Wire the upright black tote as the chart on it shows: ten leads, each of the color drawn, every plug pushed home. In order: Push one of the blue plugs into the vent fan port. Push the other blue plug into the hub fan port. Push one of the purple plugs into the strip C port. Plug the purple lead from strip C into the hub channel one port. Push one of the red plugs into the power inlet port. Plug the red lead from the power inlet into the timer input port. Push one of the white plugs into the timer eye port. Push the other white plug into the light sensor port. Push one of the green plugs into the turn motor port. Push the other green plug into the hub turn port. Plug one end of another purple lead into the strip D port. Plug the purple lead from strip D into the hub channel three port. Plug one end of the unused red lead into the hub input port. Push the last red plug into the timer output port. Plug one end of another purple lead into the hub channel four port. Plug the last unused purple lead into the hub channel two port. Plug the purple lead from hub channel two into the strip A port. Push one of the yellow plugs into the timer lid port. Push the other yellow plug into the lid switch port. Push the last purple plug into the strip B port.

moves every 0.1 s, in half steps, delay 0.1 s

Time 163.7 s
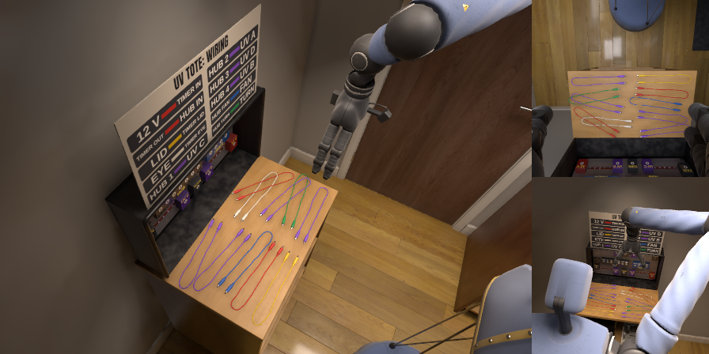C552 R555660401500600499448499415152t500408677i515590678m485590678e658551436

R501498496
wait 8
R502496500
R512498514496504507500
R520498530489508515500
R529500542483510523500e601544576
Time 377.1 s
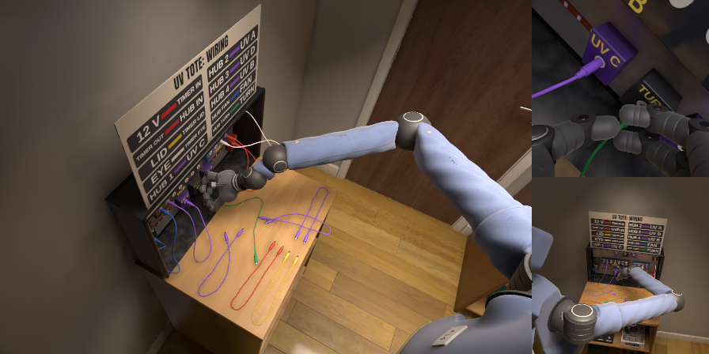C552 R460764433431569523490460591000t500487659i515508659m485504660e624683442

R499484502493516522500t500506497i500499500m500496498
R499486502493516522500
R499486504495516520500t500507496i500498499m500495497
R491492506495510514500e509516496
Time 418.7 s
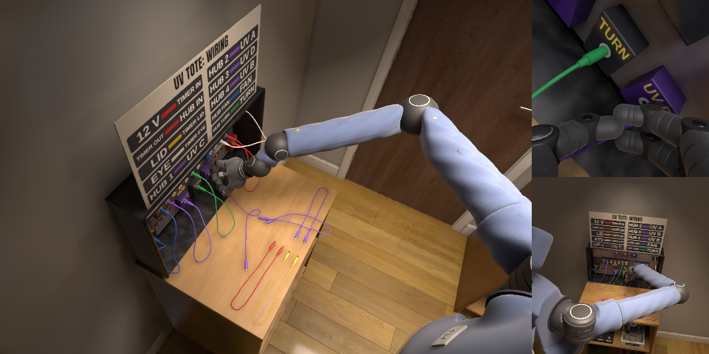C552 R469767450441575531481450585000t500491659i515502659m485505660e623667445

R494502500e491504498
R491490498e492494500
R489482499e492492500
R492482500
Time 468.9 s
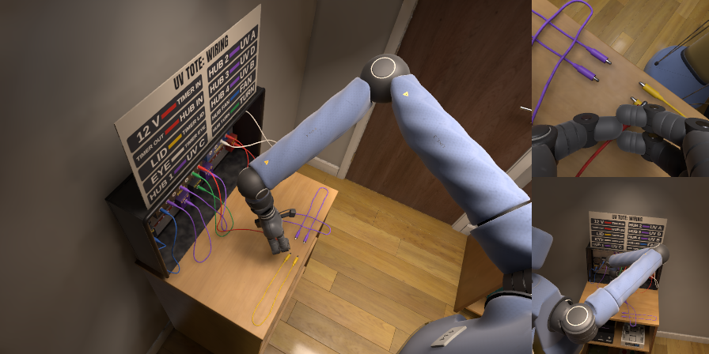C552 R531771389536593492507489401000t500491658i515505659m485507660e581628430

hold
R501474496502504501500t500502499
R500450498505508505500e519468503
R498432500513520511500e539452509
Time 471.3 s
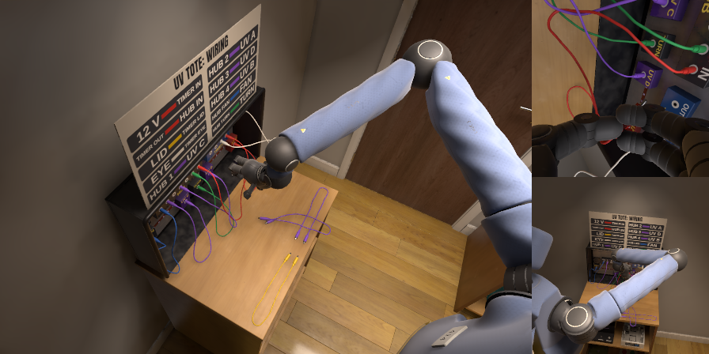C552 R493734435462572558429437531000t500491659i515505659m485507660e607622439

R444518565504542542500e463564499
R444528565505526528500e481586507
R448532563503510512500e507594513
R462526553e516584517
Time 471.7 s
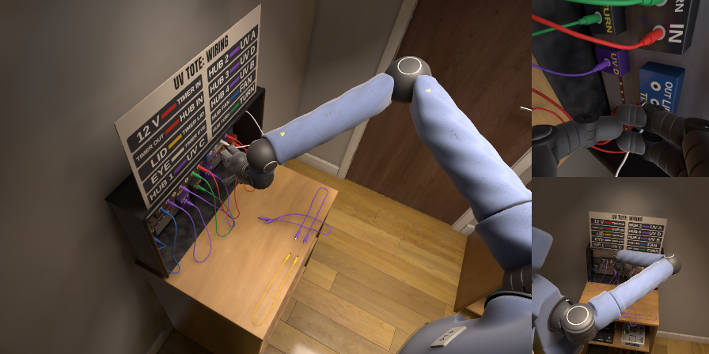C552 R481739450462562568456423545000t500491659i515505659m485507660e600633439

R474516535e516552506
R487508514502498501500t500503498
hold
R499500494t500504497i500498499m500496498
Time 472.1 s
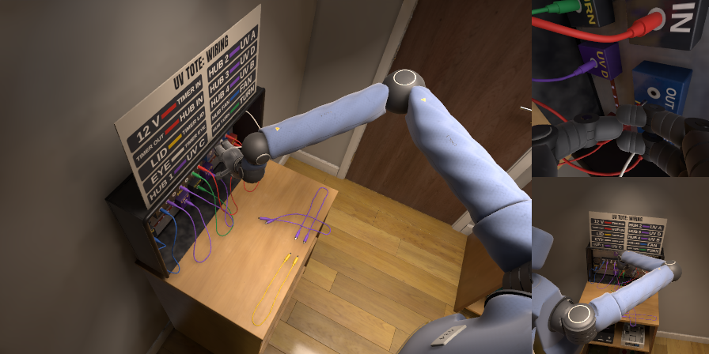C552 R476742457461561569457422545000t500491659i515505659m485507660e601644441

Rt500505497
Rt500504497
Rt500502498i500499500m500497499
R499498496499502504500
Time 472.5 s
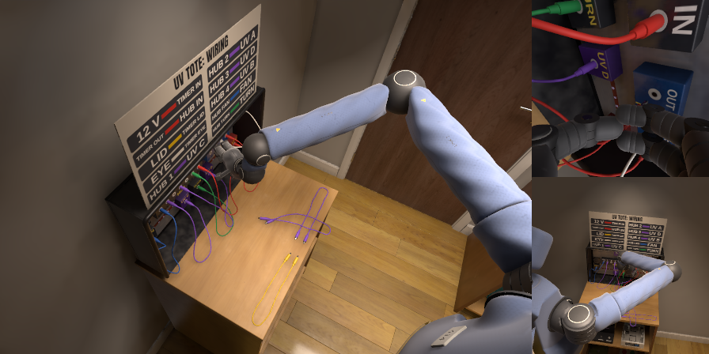C552 R476742457461561569457422545000t500491658i515504659m485507660e602645441

R495498495496506509500t500503498e509522502
R493498496494508510500e509536504
R492498500e509538504
R494498501e507528502
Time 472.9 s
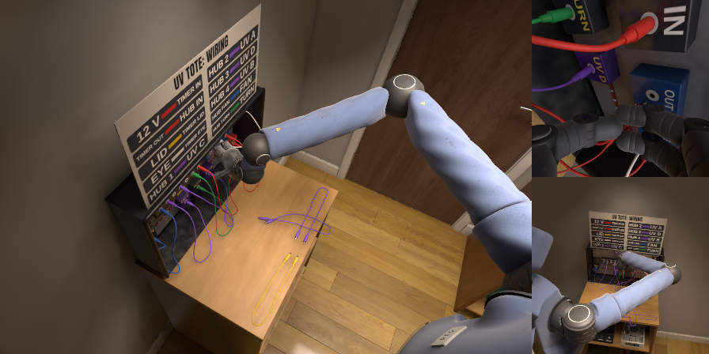C552 R475742457460561569463421549000t500491659i515504659m485507660e603648441

R494496501
R494496500
R492494500
R492498500
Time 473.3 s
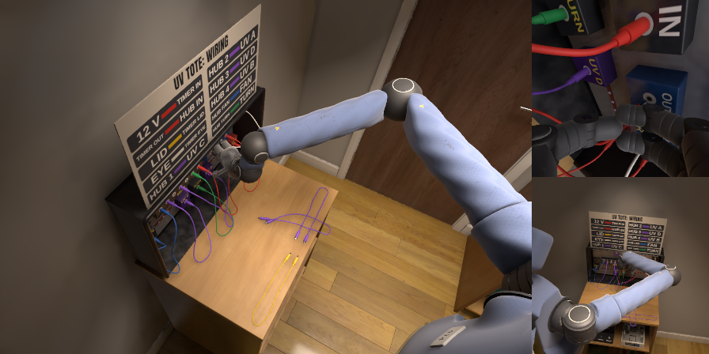C552 R473742458461561569463421549000t500491659i515504659m485507660e603652441

R494498500
R501496496
R501496496
hold
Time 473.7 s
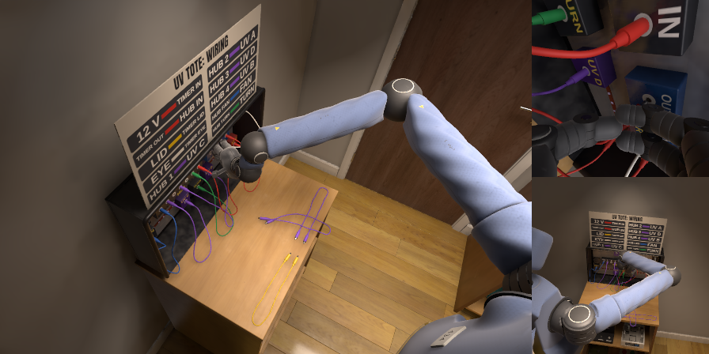C552 R473743458460561569463421549000t500490659i515504659m485506660e603652441

hold
hold
hold
R500494498
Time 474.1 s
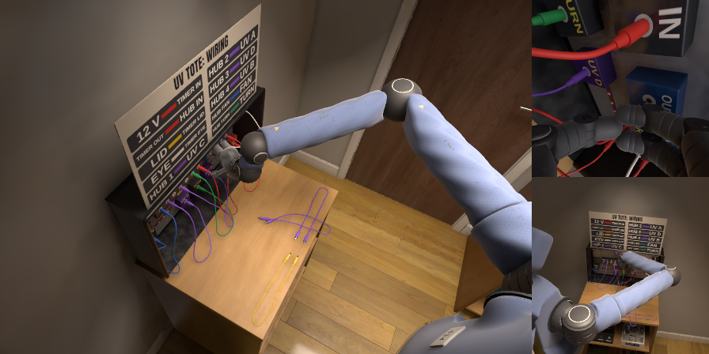C552 R473743458460561569463421549000t500490659i515504659m485506660e603652441

R500494498502502500500
R495492495
R488490493
R488490493
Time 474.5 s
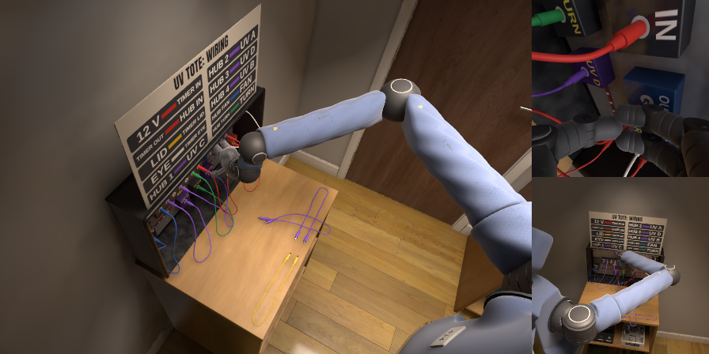C552 R472742458461561569463421548000t500490659i515504659m485506660e602652441

R492490492
R492490492
hold
Rt500505498
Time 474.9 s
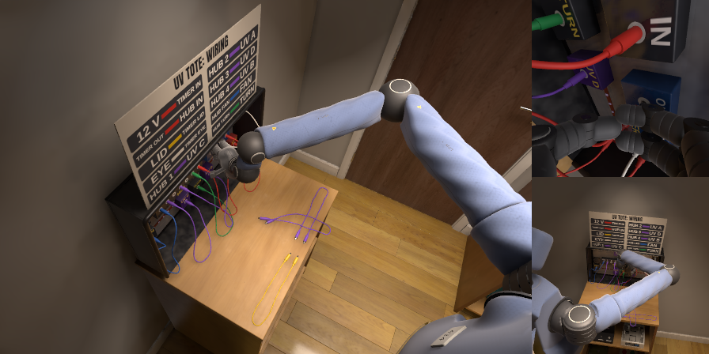C552 R472741457461561569463421549000t500490659i515504659m485506660e600652440

R495494497t500505497i500499499m500497498
R495494497500500502500t500506497
R496490491500500508500i500498499
R497488486500498516500e540526513
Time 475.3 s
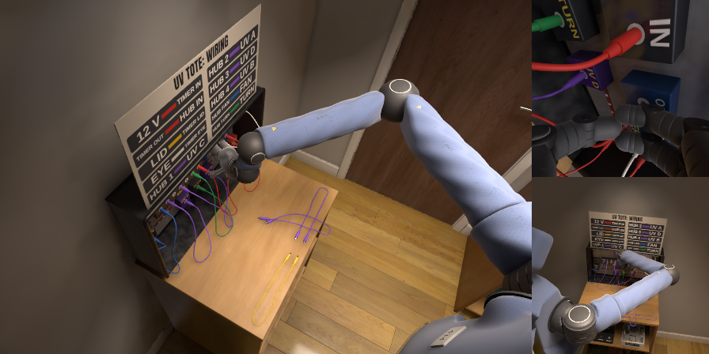C552 R472741457461560570464420549000t500490659i515504659m485506660e600652440

R496488484499498521500t500507496i500498499m500496497e553542516
R497490488499498523500e555534513
R495488489500498525500t500508495i500497498m500495497
R496488491500496525500m500494497
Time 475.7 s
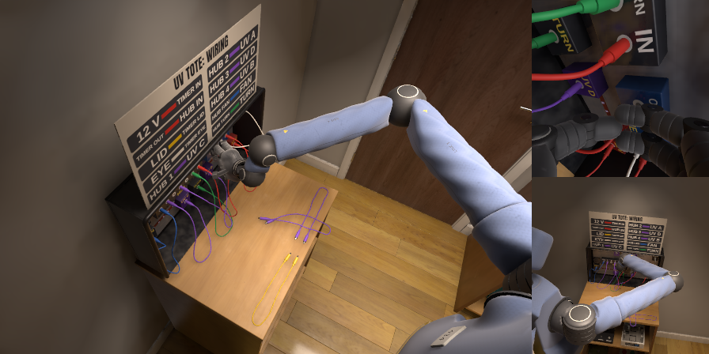C552 R471740455452554569476416549000t500490659i515503659m485506660e609658443

R495488489500496525500t500509495
R494488491499496523500i500497498
R489492497500496515500t500510494i500496498m500493496
R487494505500498506500
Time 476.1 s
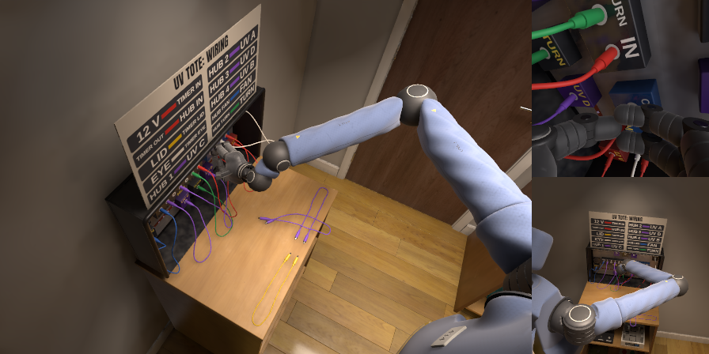C552 R470738453443547568488414549000t500490659i515502658m485506660e617659445

R483494506e494490500
R483494506e491488498
hold
hold
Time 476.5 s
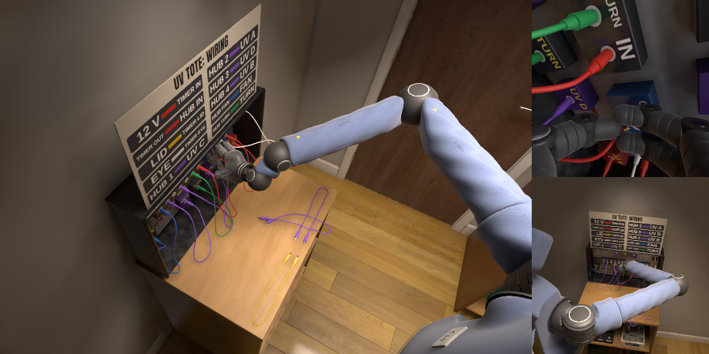C552 R469738454443546568489414550000t500490659i515502658m485506659e617657445

hold
R496494499t500511494i500497498m500493497
R498494499t500506496i500502500m500498499
R499496496t500496499i500511502m500507501
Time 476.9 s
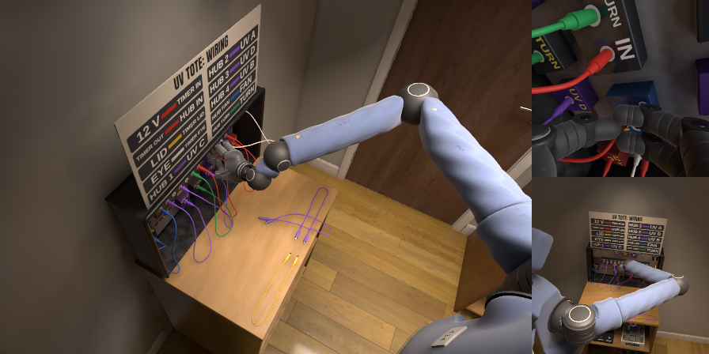C552 R469738454442546567489414550000t500490659i515502658m485506659e617657445

R503496495t500490500i500515502m500513502
R508496492t500488501i500515502m500514502
R515496486t500491501i500510501
R527488475t500497500m500504500e519502503
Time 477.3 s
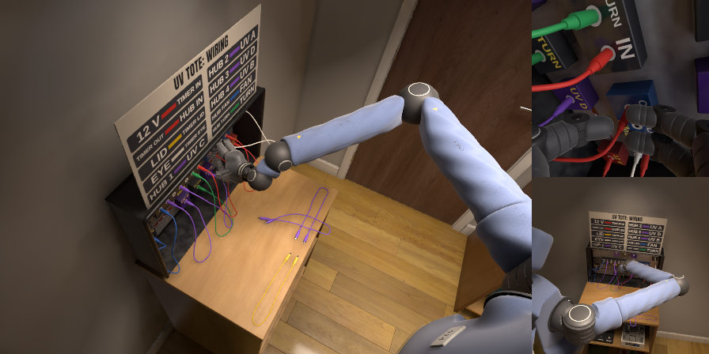C552 R470738454442546567489414550015t500480659i515517660m485518660e618657445

R537480466501498498500e526498504
R546472460509492487500e522480505
R547472455517482475500
R537476460526470463500
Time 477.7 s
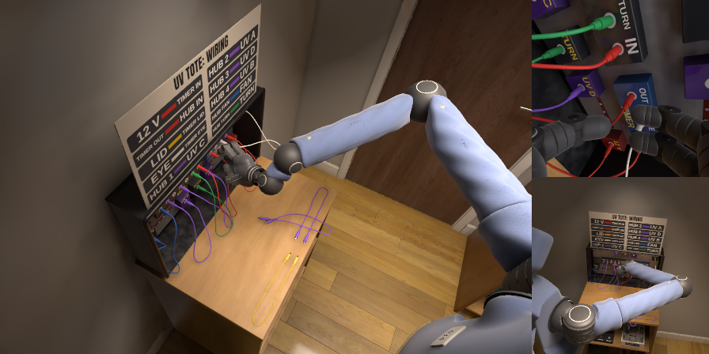C552 R479734447441546567482413545019t500478658i515520660m485520660e623656446

R530480470533460451500e510430500
R527484477540456445500e503422497
R523486478540454445500e505426495
R524490480538454447500e507430494
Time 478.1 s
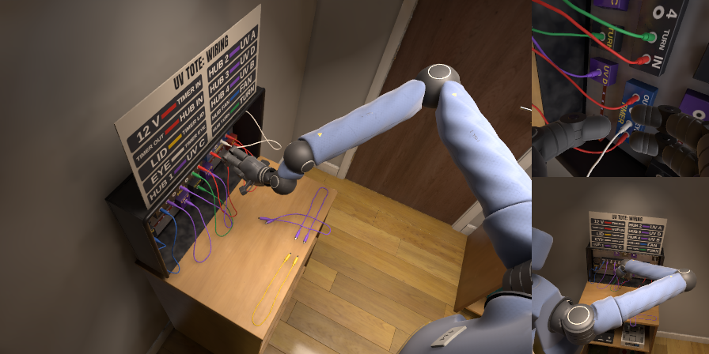C552 R484731441439550562448416517019t500478658i515520660m485521660e625642446

R522488480538454447500e508434492
R522492480537452450500e506440492
R520494481539450449500e504442491
R520498481539450451500e504448491
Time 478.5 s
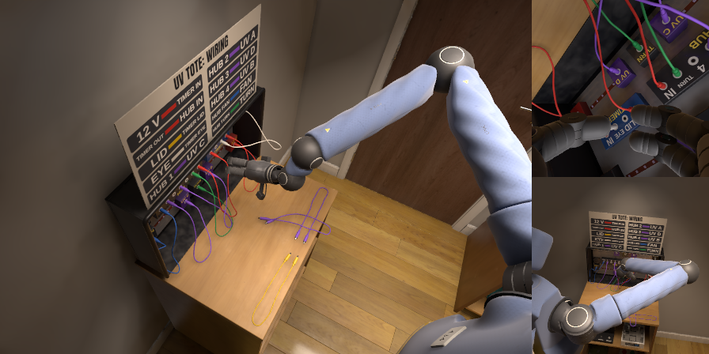C552 R490730437439557555422448466019t500478658i515520660m485521660e626628444

R518498481537450452500e504462493
R518500481537448452500e521492501
R518500483538448453500e521494501
R519504485538448453500e515494500
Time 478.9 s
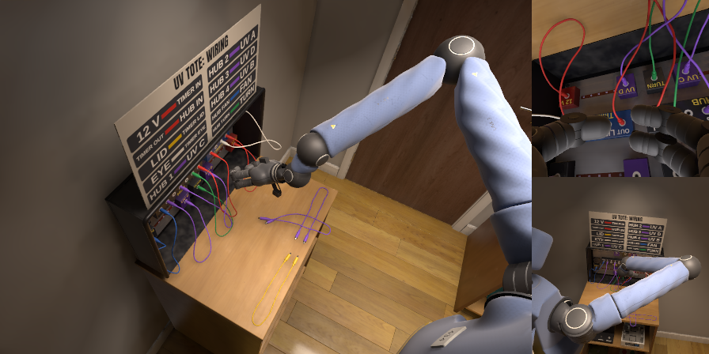C552 R494730433440563549432491427019t500479658i515520660m485521660e628619443

R517502484538446453500e515502502
R516504482538444455500
R517504484539444457500
R515504484537442458500e508498500
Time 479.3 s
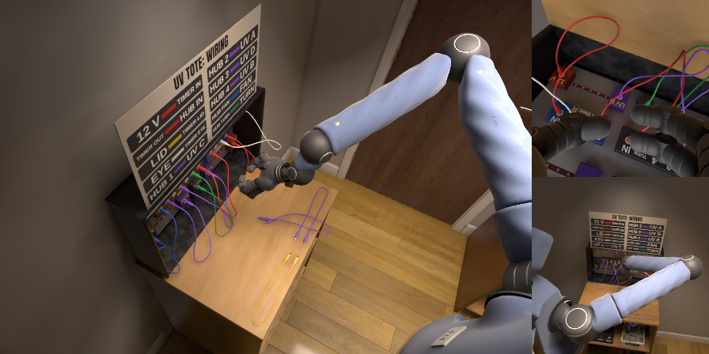C552 R498732430442569544470533410019t500479658i515520660m485521660e630618443

R515506484534442456500e513506503
R517508485535442458500e501494498
R515506484535440460500e492476492
R514506482533440461500e500500500
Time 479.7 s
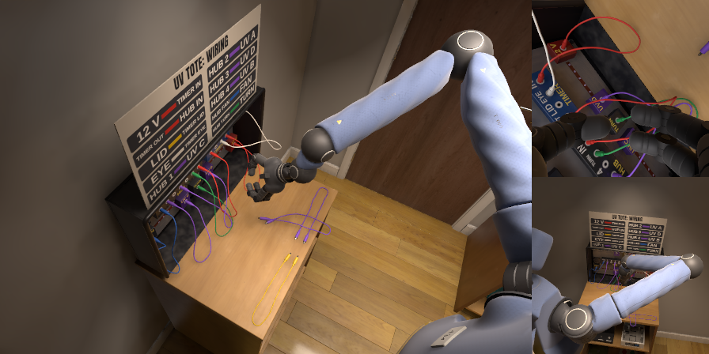C552 R501734427447575539523557421019t500479658i515520660m485521660e630615442

R515504484533440459500e505512505
R517508485533438459500e496496499
R515506484532438461500e484478492
R516506482530436462500e496500499
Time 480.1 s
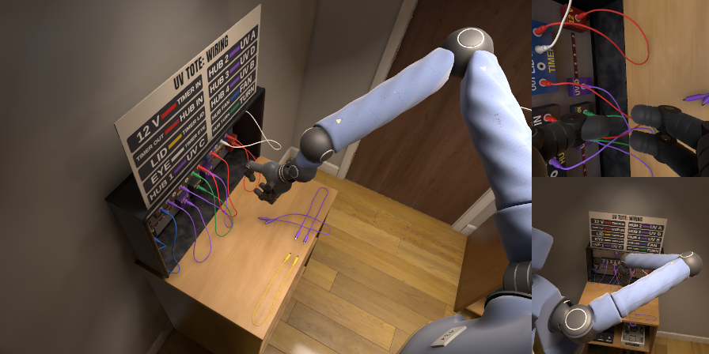C552 R505736424452581535569559458019t500479658i515520660m485521660e629613442

R516508482530436462500e499514504
R518508483528436464500e491500498
R518508481528434462500e482480492
R518508481526434463500
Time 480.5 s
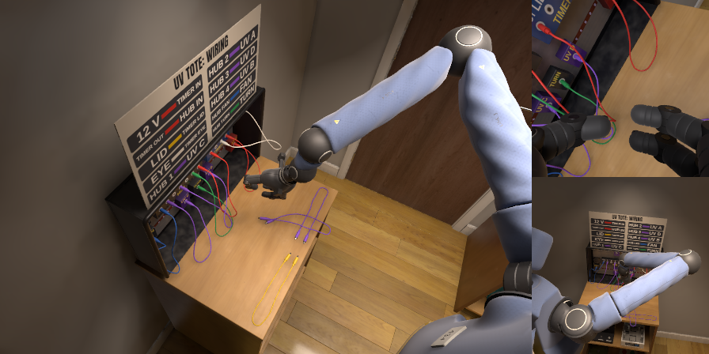C552 R509738421459585532591540510019t500478658i515520660m485521660e626612441

R517508479524436465500e490510500
R514506482517446471500e497518505
R514506488513460478500e494510501
R512504489512466481500
